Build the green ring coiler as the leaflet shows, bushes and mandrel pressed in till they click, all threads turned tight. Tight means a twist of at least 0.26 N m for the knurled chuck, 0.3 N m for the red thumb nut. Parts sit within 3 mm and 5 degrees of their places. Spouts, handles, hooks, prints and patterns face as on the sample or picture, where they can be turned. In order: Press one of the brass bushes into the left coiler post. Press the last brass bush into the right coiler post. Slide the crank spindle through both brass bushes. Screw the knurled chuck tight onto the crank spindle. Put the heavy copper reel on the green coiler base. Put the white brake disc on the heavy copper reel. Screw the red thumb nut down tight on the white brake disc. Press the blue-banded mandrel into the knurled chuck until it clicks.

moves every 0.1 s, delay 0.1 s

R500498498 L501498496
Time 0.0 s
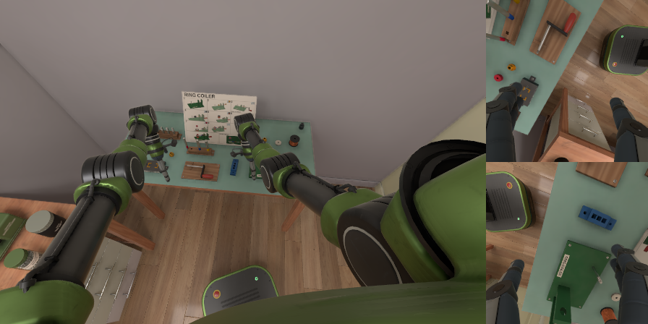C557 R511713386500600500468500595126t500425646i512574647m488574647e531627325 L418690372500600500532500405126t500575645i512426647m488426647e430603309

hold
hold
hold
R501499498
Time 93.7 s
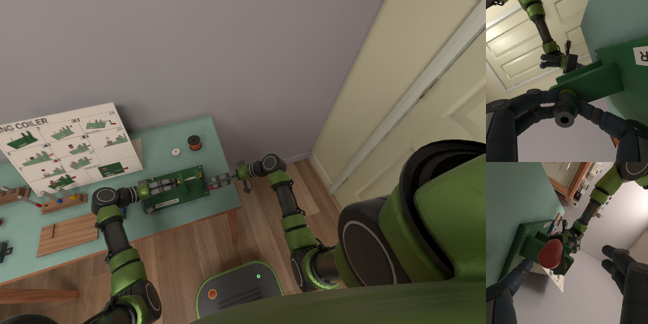C557 R477672339405500468518418445105t500439646i512560647m488560647e553654263 L441672340595497530488587547020t500519628i512481630m488482630e438652243

R513463463
R508452477 L502499499
R503447491
R498447508t500501500
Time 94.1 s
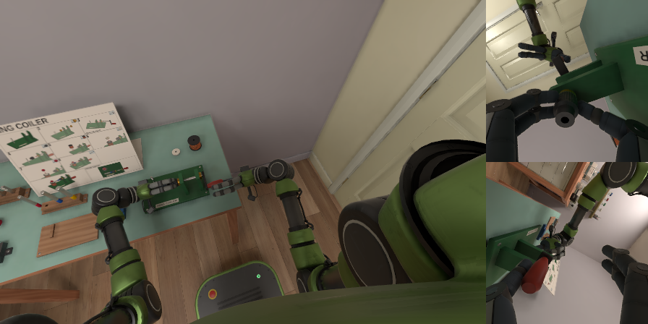C557 R480657331405501468518418445106t500437646i512560647m488560647e554654255 L442672341595497530488587548020t500519628i512481630m488482630e438652243

R493452522
R488463536
R485476545t500501500
R484494549t500501500
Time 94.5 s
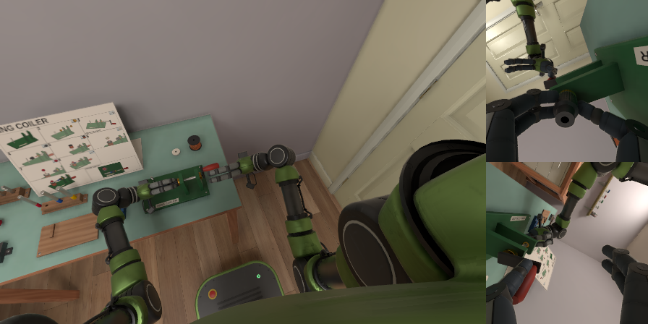C557 R477647340405500468518418446105t500438646i512560647m488560647e552654267 L442672341595497530488587548020t500519628i512481630m488482630e438652243

R484510548
R486527541 L501499498501500501500
R490539532
R495548517
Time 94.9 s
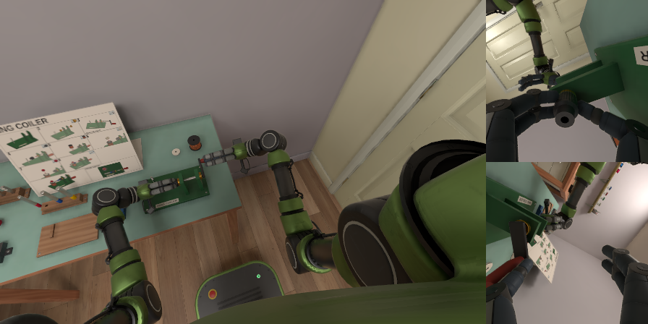C557 R472652353405500468519418446104t500439646i512560647m488560647e549653279 L442672340595497530488587548020t500519628i512481630m488482630e438652243

R500552502
R505550485t500499500
R510544471
R514532459
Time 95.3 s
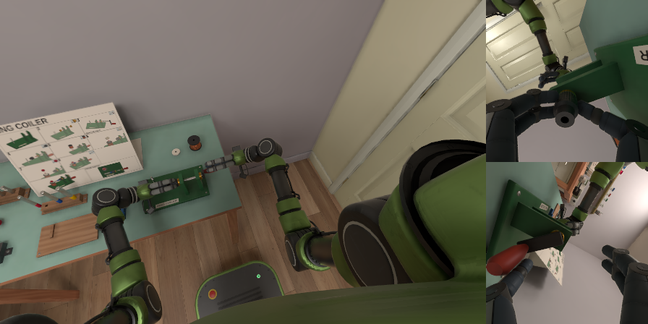C557 R473668352405500468519418446105t500438646i512560647m488560647e549653276 L442672340595497530488587548020t500519628i512481630m488482630e438652242

R517518451
R517500449
R516484450
R514468458 L502499498
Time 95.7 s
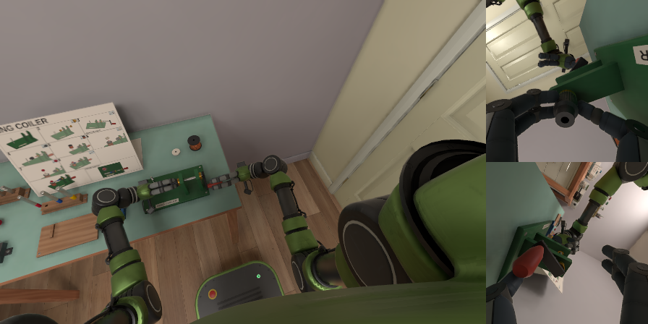C557 R478671337405500468518418445106t500438645i512560647m488560647e553654261 L442672340595497530488587548020t500519628i512481630m488482630e438652243

R510456469t500501500
R506449484 L502499498501500501500
R500446500
R495449516
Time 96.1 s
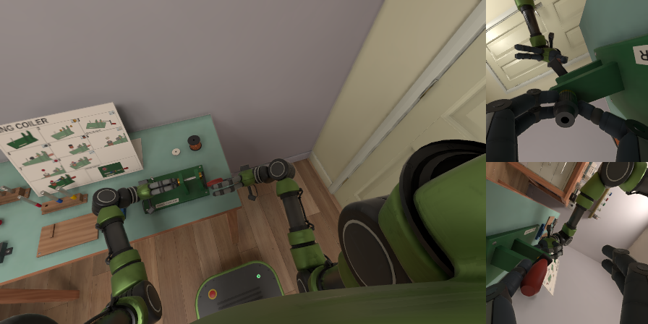C557 R480655331405501468518418445106t500437645i512560647m488560647e554654255 L442672341595497530487586549020t500519628i512482630m488482630e438652243

R490456530t500502501
R487470541
R485485548
R484503549t500501500
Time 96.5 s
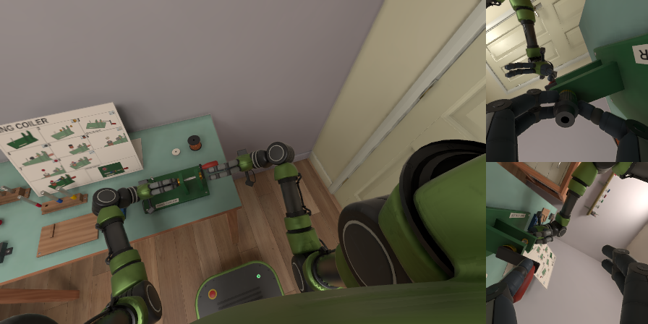C557 R476646344405500468518418446104t500439646i512560647m488560647e551654269 L442672340595497530487586549020t500519628i512482630m488482630e438652243

R485519546
R488534536
R492545525t500499500
R498551509
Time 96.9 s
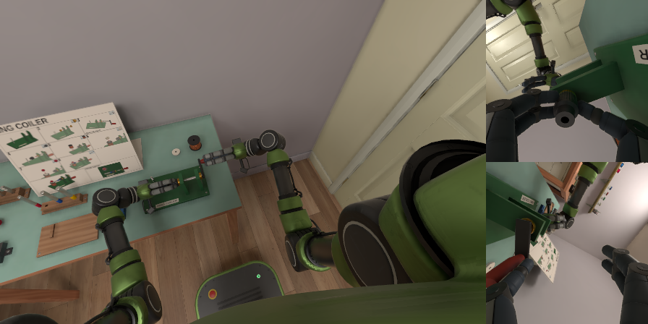C557 R472656355405500468519418446104t500440646i512560647m488560647e549653280 L442672340595497530487586549020t500519628i512482630m488482630e438652242

R503552494
R509547477 L503499498501500501500
R513538464
R516524454t500499499
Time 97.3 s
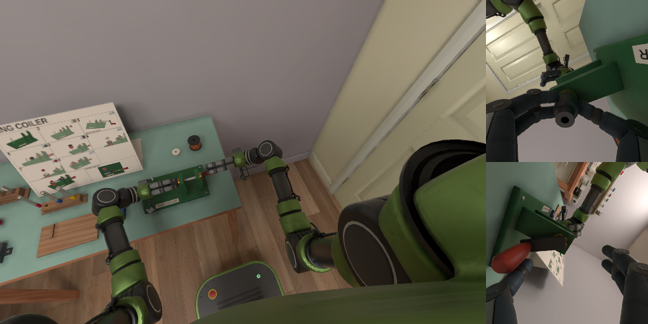C557 R474671349405500468518418446104t500439646i512560647m488560647e550653274 L442672340595497530487586550020t500519628i512482630m488482630e438653242

R517508449
R517491449
R516475453
R512461464
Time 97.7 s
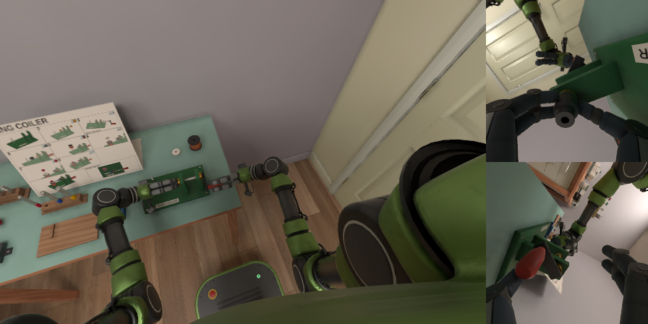C557 R479668334405500468518418445106t500437645i512560647m488560647e554654259 L442672340595497530487586550020t500519628i512482630m488482630e438653243

R508451476
R503447493
R498447507
R494454522t500502501
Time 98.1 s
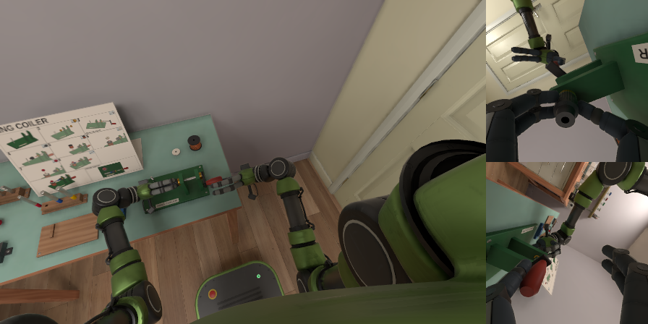C557 R480655331405501468518418445106t500437645i512560647m488560647e554654256 L442672340595497530487586550020t500519628i512482630m488482630e438652243

R490464531 Lt500483491i500516490m500516491
R488477538t500502501 L503499499501499501500
R487489542
R487503542
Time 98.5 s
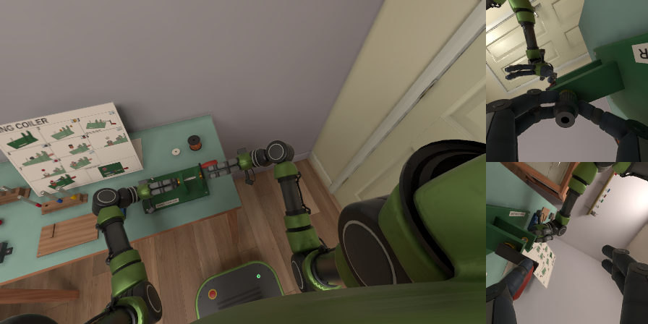C557 R476646344405500468518418446103t500440646i512560647m488560647e551654269 L442672341595497530487585550020t500519628i512482630m488482630e439653243

R487514541
R489526536
R501499498500500500500t500495499 L501499499500500500500
Rt500493499 Lt500481490m500510493
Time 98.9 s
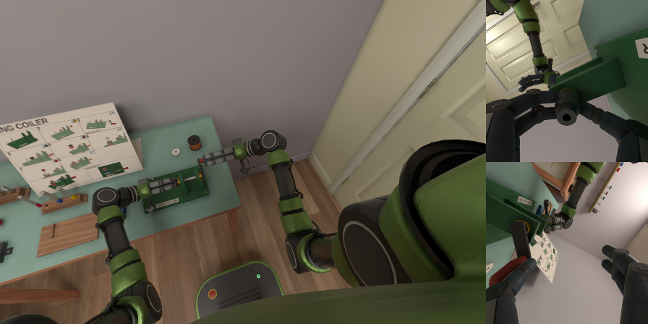C557 R473650352405500468518417447100t500444647i512560647m488560647e549653278 L442671341595497531487585550018t500520629i512480629m488488628e438652243

Rt500492498 Lt500480486i500516493m500508495
Rt500498499
hold
L500499499
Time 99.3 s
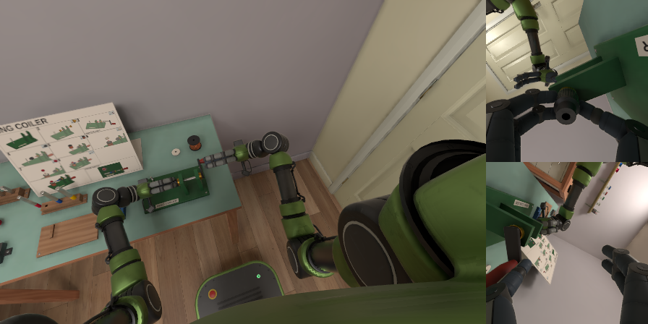C557 R474647347405500468518417447106t500438645i512560647m488560647e550653274 L442671341595497530487585551018t500519628i512480630m488487628e438652243

Rt500501500
hold
Lt500482488i500518492m500509495
hold
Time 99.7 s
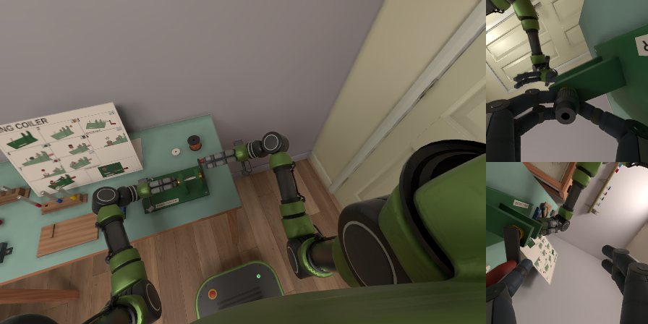C557 R474647348405500468518417447105t500438645i512560647m488560647e550653274 L442671342595496530487585550018t500519628i512480630m488487628e438652243

L500499499500500500500
hold
hold
hold
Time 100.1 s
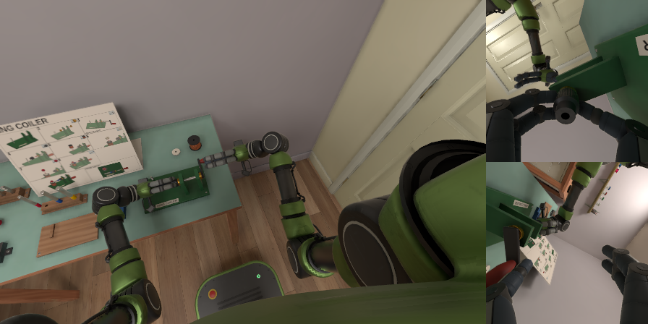C557 R474647348405500468518417447105t500438645i512560647m488560647e550653275 L442671342595496530488585551017t500518628i512480630m488488628e437652244

L500499499500500500500
hold
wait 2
R510499502t500506500i500496499m500495500 L501501497500499501500t500487493i500513495m500506497
R520499506t500513500i500489499m500488500 L501502495500498502500t500496498i500504499m500502499
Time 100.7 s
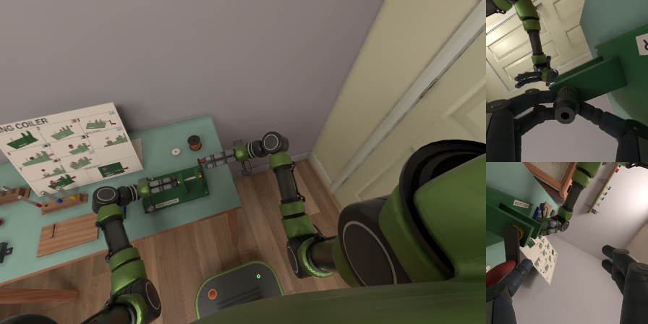C557 R474647348405500468518417447104t500439645i512560647m488560647e550653275 L442671342596496529489585551017t500518628i512480630m488488628e437652244

R532500512501500499500t500513500i500489500m500488500 Lt500501500i500499500m500499500
R538502519503499496500t500512498i500488498m500488499 L502502495t500502500i500498500m500498500
R532506528507497489500t500505500i500495500m500497500 Lt500503500i500497500m500496500
R521510537512495482500t500517499i500486500m500487500 L501502495t500504500i500496500m500494500
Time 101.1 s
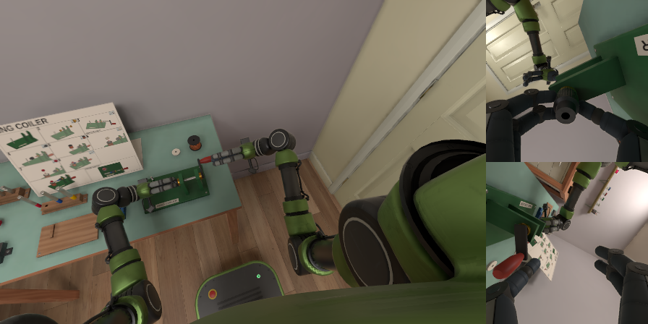C557 R483648352405502468517418445075t500454644i512546646m488546646e550653278 L441671341595497531486585551021t500521628i512478630m488487628e438652243

R510513546516493474500t500502500i500497500m500497499 L493502491t500509500i500493500m500485501
R504516553519492469500i500499499 L483502487i500496500m500484501
R501517557521492466500t500494499 L466500480498500505500t500504501m500489502
R501517558522492465500 L452499471496499511500m500497501
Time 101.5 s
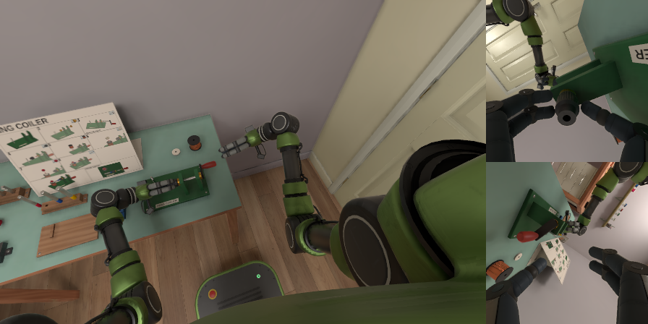C557 R487653366413532464501426433067t500458644i512542645m488542645e547648296 L439672339595497531486585550040t500529629i512472630m488472629e437653242

R501516557522492465500 L442497461493498520500m500501501
R501516556522491464500 L438497451490497527500
R501516556522491464500 L438497445487497533500
R501516556522491464500 L438498442486496536500
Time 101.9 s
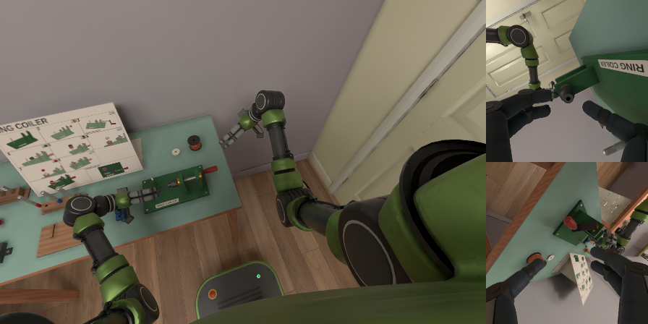C557 R488660387439573469482450415070t500456644i512543645m488543645e540641310 L419672325591524533463583542040t500529629i512472630m488472631e436653239

R501516555522492464500 L438499441485496536500
R501516554521492465500 L439500440484495536500
R502516551521492466500 L439501440484495536500
R502514547519492468500 L440501440484495536500
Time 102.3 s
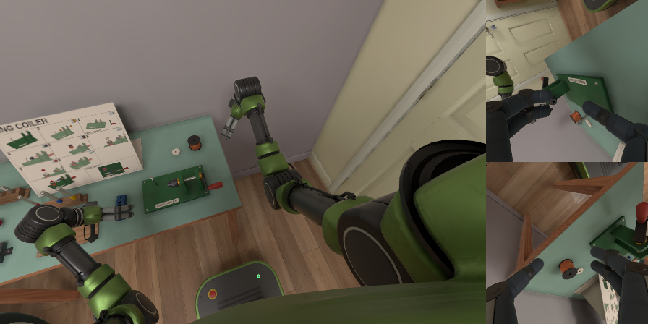C557 R489665402469593482477474406070t500456644i512543645m488543645e531633319 L402673309576557531436571528040t500529629i512472630m488472631e437653236

R502512538516493474500 L440501440483496536500
R501508528513494480500 L441501440483496536500
R501505516 L442501440482496536500
R501503508505498494500 L443501440483495536500
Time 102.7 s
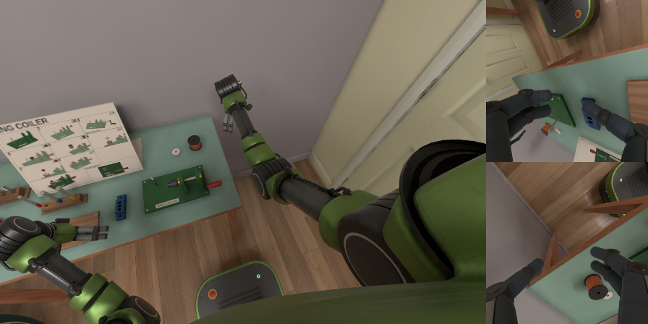C557 R490669415496600496480496402070t500456644i512543645m488543645e525628322 L383675291548585522412546514040t500529629i512472630m488472631e439654233

R501501502 L445500442483495535500
L449500446484496532500
L458500456486497526500
L468500467489498520500
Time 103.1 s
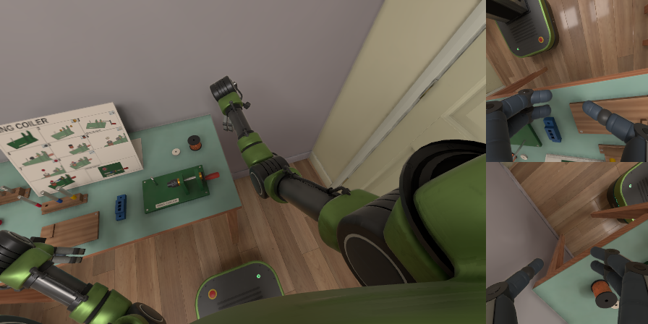C557 R490670416500600499481499402070t500456644i512543645m488543645e524628322 L365675274514599507401514504040t500529629i512472630m488472631e444654230

L481500480
hold
L497499496
hold
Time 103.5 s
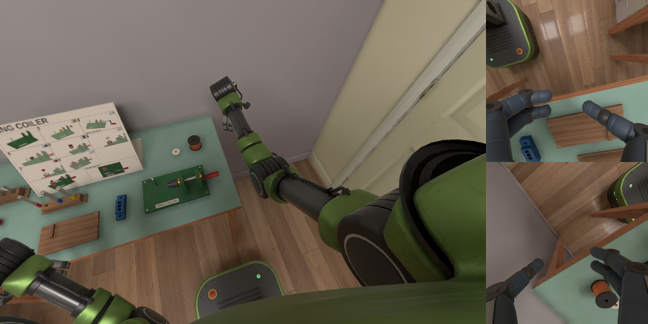C557 R490670416500600499481499402070t500456644i512543645m488543645e524628322 L358676267501600500400501502040t500529629i512472630m488472631e446654229

L500499499500500501500
hold
hold
hold
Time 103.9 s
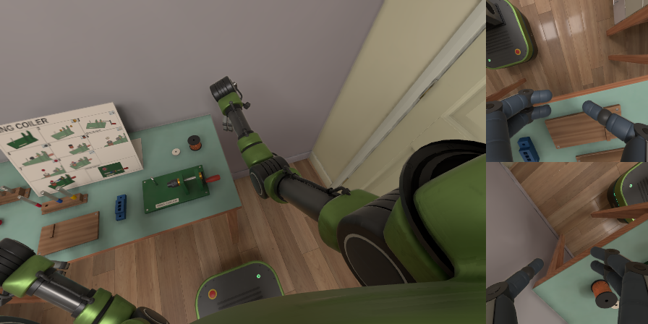C557 R490670416500600499481499402070t500456644i512543645m488543645e524628322 L358676267500600500400500502040t500529629i512472630m488472631e446654229

hold
hold
R502500499
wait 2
R501499499 B500502499
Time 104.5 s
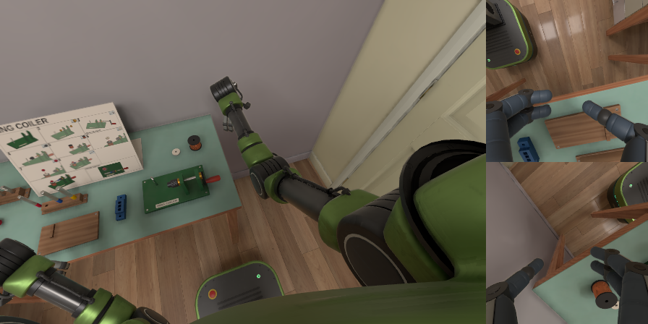C557 R490670416500600499481499402070t500456644i512543645m488543645e524628322 L358676267500600500400500502040t500529629i512472630m488472631e446654229

B500508497
B501516493
B502526488
B503535484
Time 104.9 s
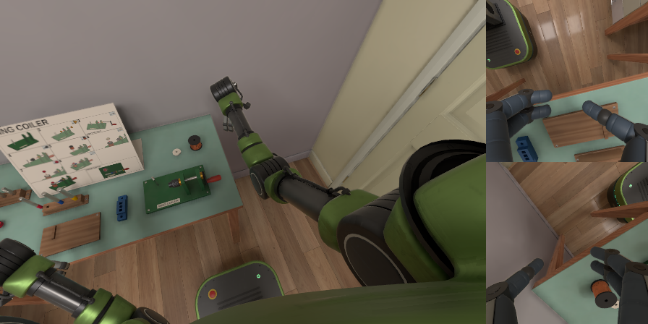C557 R490670416499600499481499402070t500456644i512543645m488543645e523628322 L357675267499600500400499502040t500529629i512472630m488472631e444654229

B504543481
B505549478
B506555475
B506561472
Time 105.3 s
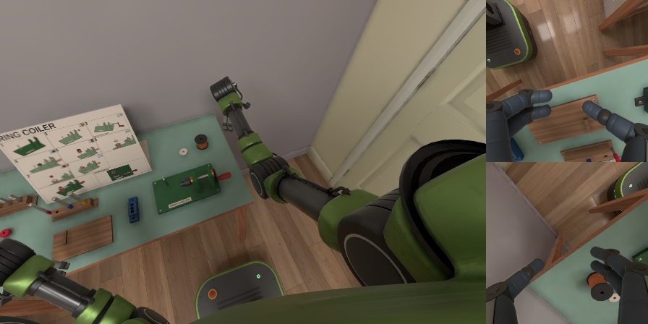C557 R490670416500600499481499402070t500456644i512543645m488543645e524628322 L358676267500600500400500502040t500529629i512472630m488472631e445654229

B506565470
B506568469
B507569469
B507570468
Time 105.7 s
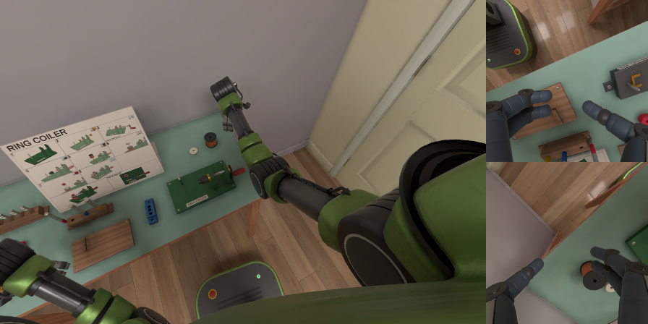C557 R490670416500600499481499402070t500456644i512543645m488543645e524628322 L358676267500600500400500502040t500529629i512472630m488472631e446654229

B507570468
B507568469
B507565471
B506560473
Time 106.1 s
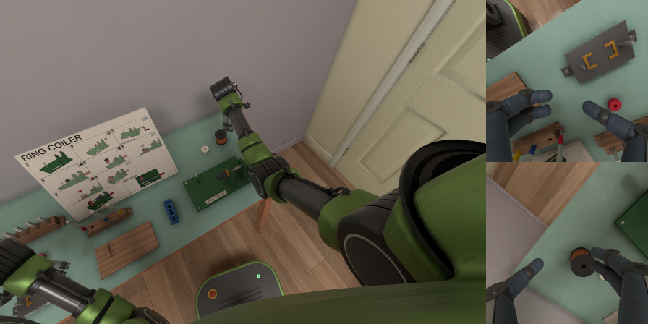C557 R491670416500600499481499402070t500456644i512543645m488543645e525628323 L358676267500600500400500502040t500529629i512472630m488472631e446654229

B505555475
B504549477
B504542480
B503534484
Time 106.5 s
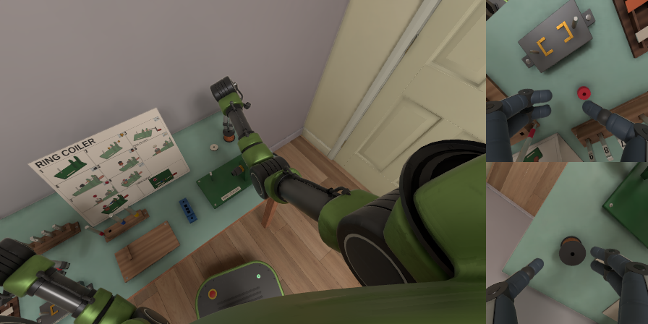C557 R491670416500600499481499402070t500456644i512543645m488543645e526628323 L359676267500600500400500502040t500529629i512472630m488472631e448654230

B502526489
B501517493
B501508496
hold
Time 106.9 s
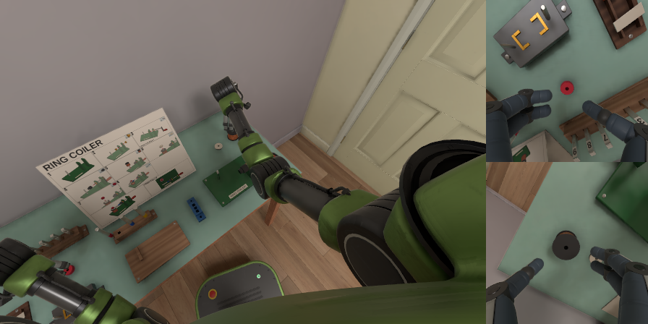C557 R491670416500600499481499402070t500456644i512543645m488543645e526628322 L359676267500600500400500502040t500529629i512472630m488472631e447654229

hold
hold
hold
hold
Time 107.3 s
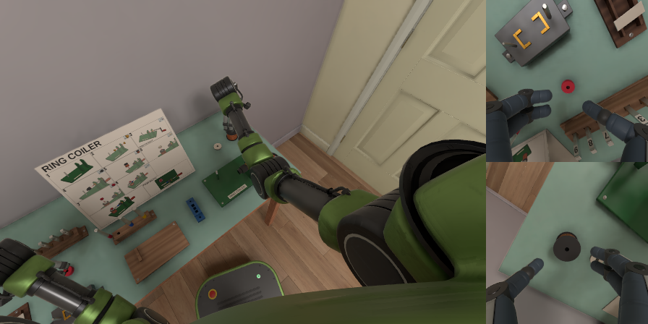C557 R490670416500600499481499402070t500456644i512543645m488543645e524628322 L358676267500600500400500502040t500529629i512472630m488472631e446654229

R500499499
hold
hold
hold
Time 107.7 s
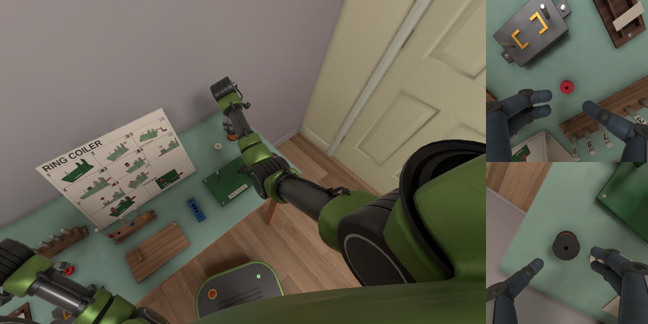C557 R490670416500600499481499402070t500456644i512543645m488543645e524628322 L358676267500600500400500502040t500529629i512472630m488472631e446654229

hold
R501506499
R501514499
R502526499
R502535500
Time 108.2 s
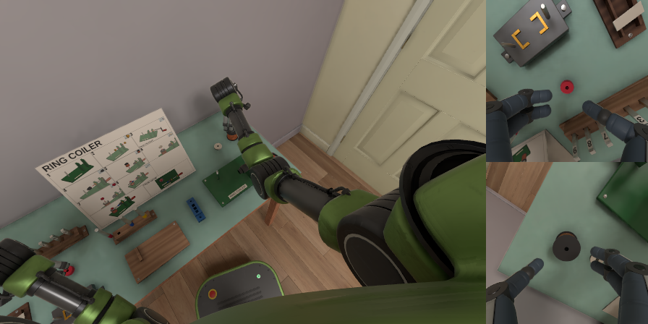C557 R490672416500600499481499402070t500456644i512543645m488543645e525628322 L358676267500600500400500502040t500529629i512472630m488472631e446654229

R502537500
R502535500
R502527500
R502520499
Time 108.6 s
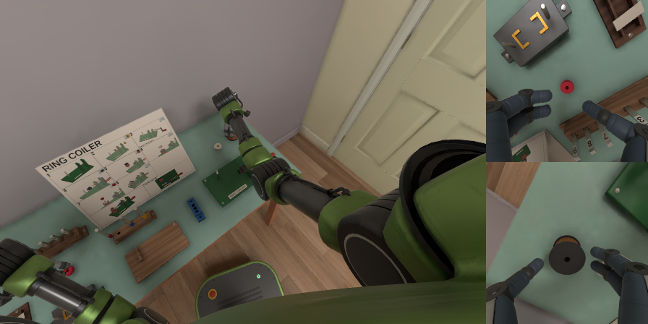C557 R491684416500600499481499402070t500456644i512543645m488543645e525629321 L358676267500600500400500502040t500529629i512472630m488472631e446654229

R501513499
hold
hold
hold
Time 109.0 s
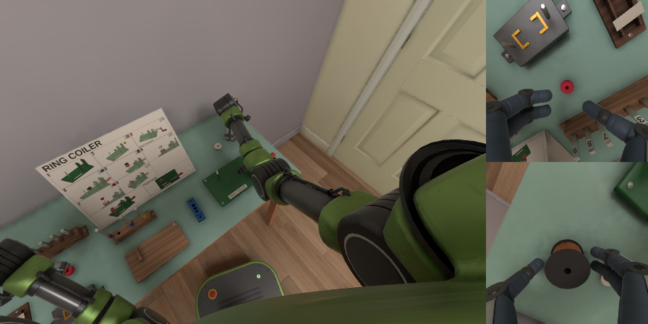C557 R491688416500600499481499402070t500456644i512543645m488543645e525629321 L358676267500600500400500502040t500529629i512472630m488472631e446654229

hold
Rt500504495i500496494m500496494
R501499499501501500500t500505493i500495493m500495493
Rt500505493i500496493m500496493
Rt500504493i500496493m500496493
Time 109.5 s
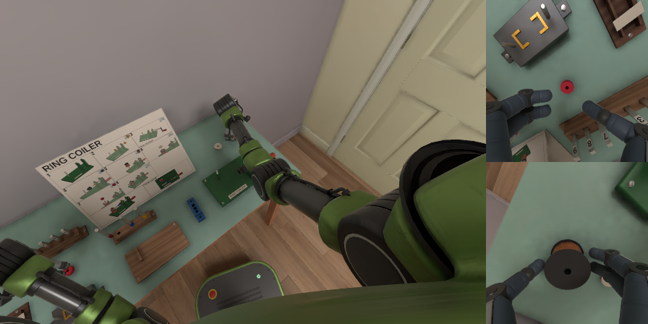C557 R491688416500600500481500402060t500461638i512538639m488538639e525629321 L358676267500600500400500502040t500529629i512472630m488472631e446654229

R501499500500500500500t500505493i500496493m500496493
Rt500505494i500495494m500495494
Rt500505496i500495496m500495496
Rt500500499i500495499m500495499
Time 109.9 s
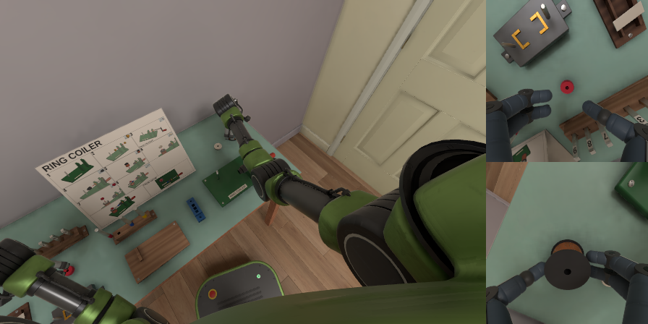C557 R491688416500600500480500402049t500466631i512532631m488532632e525629321 L358676267500600500400500502040t500529629i512472630m488472631e446654229

R500499499t500499501m500501500
Rt500507498i500496499m500496499
Rt500515494i500492497m500492497
Rt500520490i500488495m500487495
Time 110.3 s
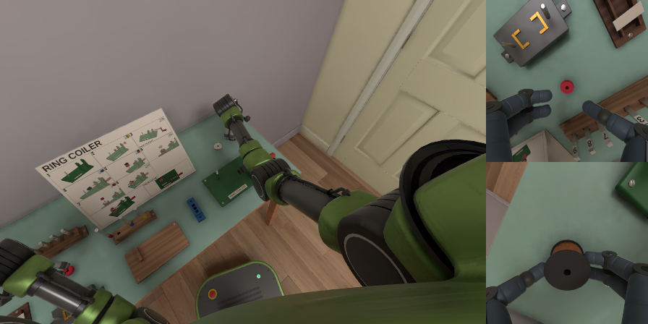C557 R491688416500600500480500402043t500469629i512529631m488531631e525629321 L358676267500600500400500502040t500529629i512472630m488472631e446654229

Rt500517492i500488495m500487495
R501498499t500517492i500485494m500484494
R501496499t500516493
R501487499
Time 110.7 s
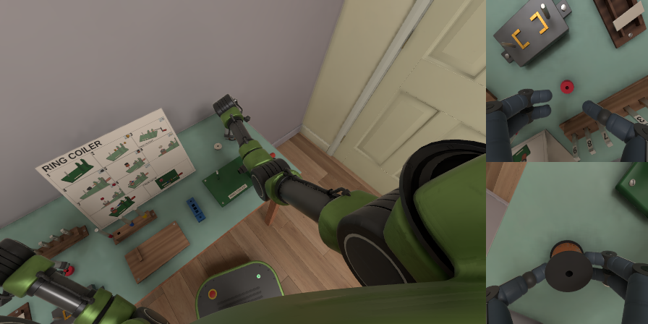C557 R491688416500600500480500402041t500471628i512529630m488530631e525629321 L358676267500600500400500502040t500529629i512472630m488472631e446654229

R500477497
R497470486500499500500
R494468472
R489467452499498500500
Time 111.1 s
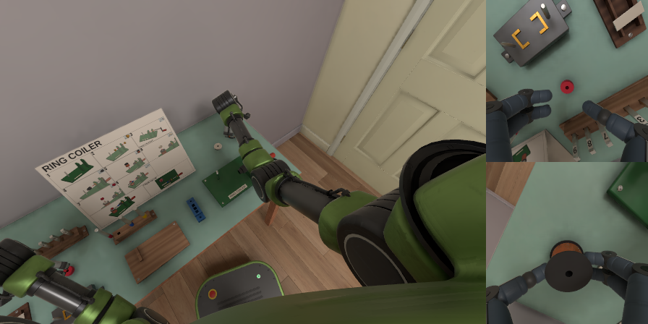C557 R490680412500600500481500402041t500471628i512529630m488530631e525631318 L358676267500600500400500502040t500529629i512472630m488472631e446654229

R486467435499498500500
R484467422499497500500
R483468415499497500500
R483470412499496500500
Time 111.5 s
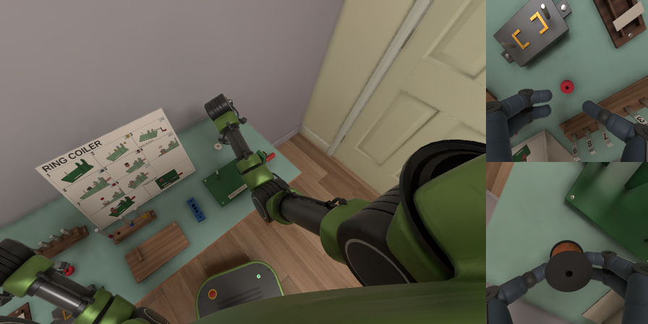C557 R485671392500600500484500401041t500471628i512529630m488530631e527640305 L358676267500600500400500502040t500529629i512472630m488472631e446654229

R483473411499496500500
R484480413499496500500
R486487419
R490497438499498500500
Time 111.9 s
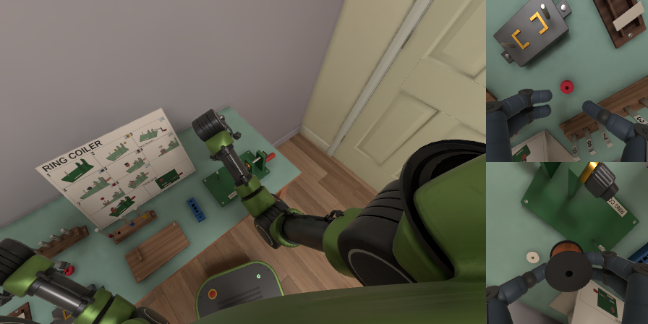C557 R480664366500600500488500401041t500471628i512529630m488530631e529647291 L358676267500600500400500502040t500529629i512472630m488472631e446654229

R494505458
R498508478499499500500
R499507489
hold
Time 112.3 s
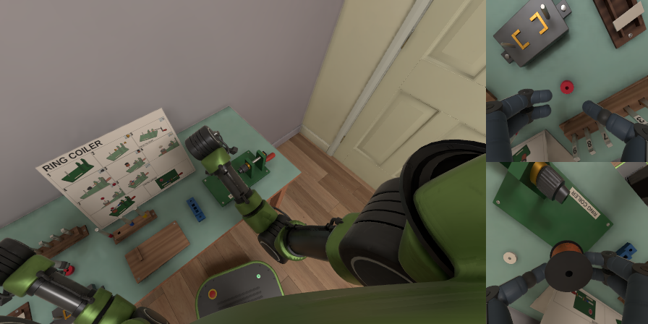C557 R478666356500600499489499401041t500471628i512529630m488530631e531649285 L358676267500600500400500502040t500529629i512472630m488472631e446654229

hold
hold
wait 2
R501499499498500501500
R501500500496500501500
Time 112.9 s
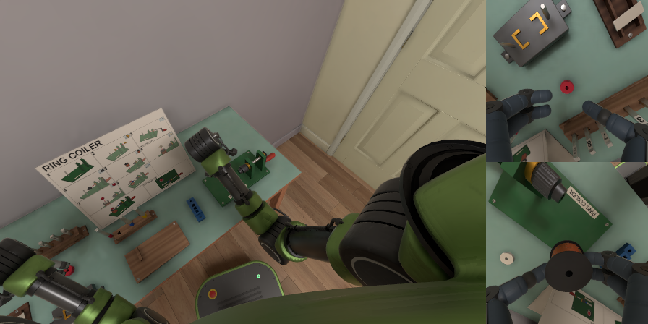C557 R478667355500600499489499401041t500471628i512529630m488530631e531649284 L358676267500600500400500502040t500529629i512472630m488472631e446654229

R501502500495500501500t500515494i500485494m500484493
R501504500
R501505499
R501506499
